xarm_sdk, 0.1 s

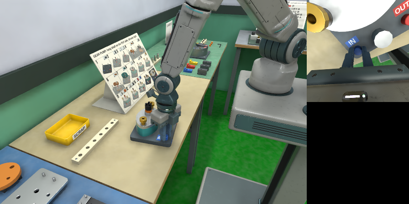R 378 265 35, 0 0 -100, -36 -93 0, 19. Base. Camera 177 831 550, 34 -78 -52, -92 -40 0
arm.set_servo_cartesian([377.6, 264.7, 35.0, -180.0, 0.1, -21.3])
arm.set_gripper_position(143)
base.move(0.0, 0.0, 0.0)

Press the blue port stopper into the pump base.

arm.set_servo_cartesian([379.0, 264.2, 34.8, -180.0, 0.0, -21.3])
arm.set_gripper_position(259)
base.move(0.0, 0.1, 0.0)
